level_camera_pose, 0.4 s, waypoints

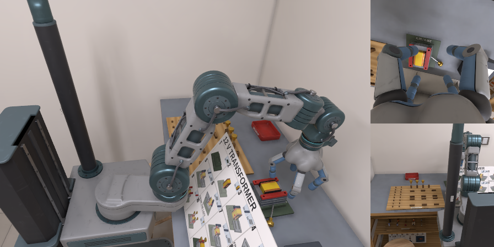R 355 601 511, 1 100 4, -38 4 -92, 94, tips 0 -56 158, 57 0 158, 0 57 158, -60 0 158. Base. Camera 764, 1 60 80, 100 -2 0
R589650378501600504462504408094t500500500i500500500m500500500r500500500 B500500500

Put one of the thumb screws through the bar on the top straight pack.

R588651374501600509479509403059t500520500i481500500m500481500r518500500
